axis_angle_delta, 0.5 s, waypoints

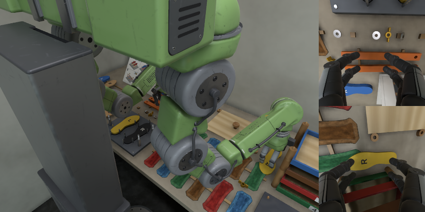R 493 -344 58, 24 -5 -97, 97 -7 24, 79, tips 18 -48 147, 18 48 147, -18 48 147, -18 -48 147. L 473 201 60, 0 0 -100, 1 100 0, 55, tips 19 35 146, 18 -35 146, -18 -36 146, -18 36 146. Base. Camera -219 -382 709, 60 54 -59, 66 -75 -1

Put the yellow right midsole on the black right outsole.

right position: -2.1 -0.3 -1.8; rotation: 0.11 0.99 0.06 6.4; gripper: 8.0; thumb: 0.0 -0.1 0.0; index: 0.0 0.0 0.0; middle: 0.0 0.0 0.0; ring: 0.0 0.0 0.0
left position: 0.0 0.0 0.0; gripper: 5.5; thumb: 0.0 0.0 0.0; index: 0.0 0.0 0.0; middle: 0.0 -0.1 0.0; ring: 0.0 0.1 0.0
base: 0.0 0.0 0.0
